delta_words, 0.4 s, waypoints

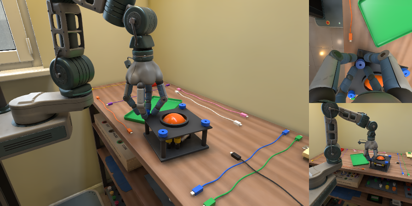R -35 248 538, 0 100 0, 99 0 -16, 31, tips 0 -25 157, 25 0 158, 0 25 157, -25 0 157. Base. Camera 345, -1 38 92, 100 3 0

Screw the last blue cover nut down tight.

R up 1 ccw 49 open 1t500501500i500500500m500499500r501500500
